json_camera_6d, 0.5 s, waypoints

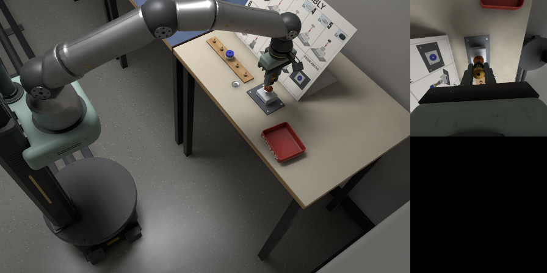R 217 -188 1229, -5 53 84, -83 45 -33, 23. Base. Camera 1030, 5 -53 -84
{"arm": {"position": [0.217, -0.188, 1.229], "rotation": [0.554, 0.719, -0.420, -0.831, 0.446, -0.332], "gripper": 0.023}, "base": [0.000, 0.000, 0.000]}

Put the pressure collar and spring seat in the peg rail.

{"arm": {"position": [0.200, -0.227, 1.219], "rotation": [0.554, 0.719, -0.420, -0.831, 0.447, -0.331], "gripper": 0.000}, "base": [0.000, 0.000, 0.000]}
